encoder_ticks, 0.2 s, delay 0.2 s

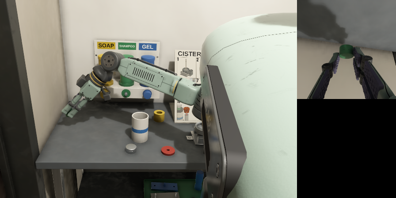R joints -14 89 -77 61 101 -63 -38, 674 612 78, -11 66 -75, -95 -28 -11, 31. Torso joints 577. Camera -146 216 518, 90 11 -41, 14 -99 4
1889,3062,1173,2737,3201,1326,1619,31,577

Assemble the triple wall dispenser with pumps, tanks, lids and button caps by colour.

1966,3096,1153,2859,3147,1380,1559,19,573
